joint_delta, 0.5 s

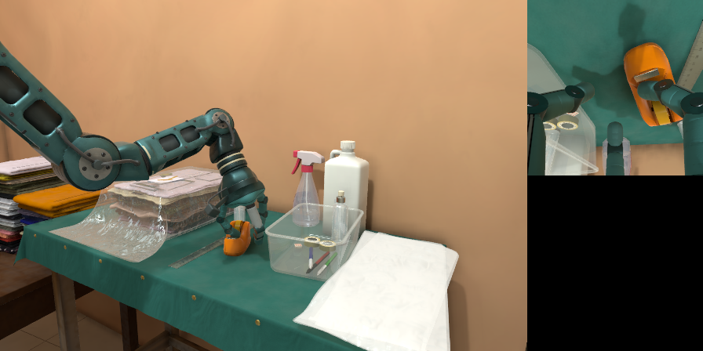R joints 14 32 74 -32 -99 -72, 591 -168 54, 37 1 -93, 49 84 21, 51, tips 0 -33 153, 31 18 153, -29 17 152. Torso joints 628. Camera -76 -643 351, 81 54 -21, 55 -83 0

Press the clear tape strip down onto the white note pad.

R503503491498506500499t500500500i498499500m500500500
